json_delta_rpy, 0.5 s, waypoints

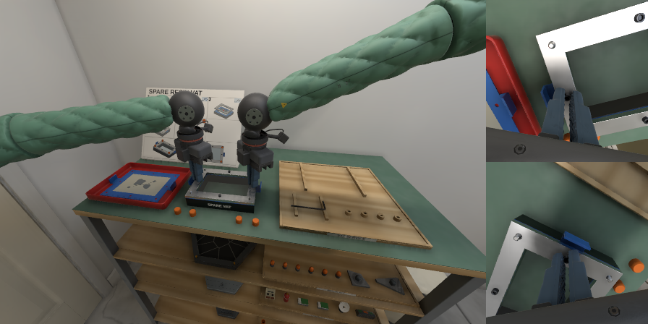R 567 -95 55, 0 0 -100, -91 -42 0, 7. L 614 73 55, 0 0 -100, -71 -71 0, 8. Base. Camera 149 -11 378, 85 -11 -51, -13 -99 0

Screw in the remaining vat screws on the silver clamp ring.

{"right": {"position": {"x": -0.5, "y": 0.0, "z": -1.1}, "rotation": {"roll": -0.3, "pitch": 0.2, "yaw": 2.5}, "grip": 0.20}, "left": {"position": {"x": 0.3, "y": 0.4, "z": -1.6}, "rotation": {"roll": -0.1, "pitch": -0.4, "yaw": 2.3}, "grip": 0.14}}
